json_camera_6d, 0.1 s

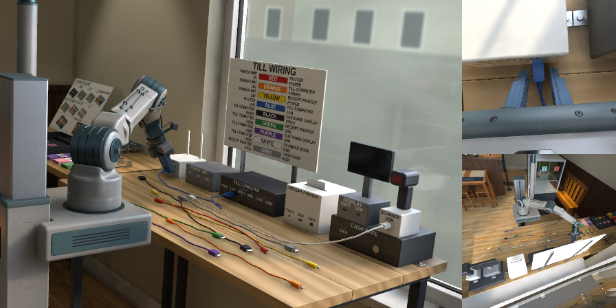R -243 56 2476, 29 83 47, 63 20 -75, 28. Base. Camera 1410, 7 -98 -19
{"arm": {"position": [-0.243, 0.056, 2.476], "rotation": [0.718, -0.514, 0.470, 0.632, 0.199, -0.749], "gripper": 0.028}, "base": [0.000, 0.000, 0.000]}

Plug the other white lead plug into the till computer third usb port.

{"arm": {"position": [-0.244, 0.049, 2.472], "rotation": [0.719, -0.513, 0.469, 0.631, 0.198, -0.750], "gripper": 0.028}, "base": [0.000, 0.000, 0.000]}
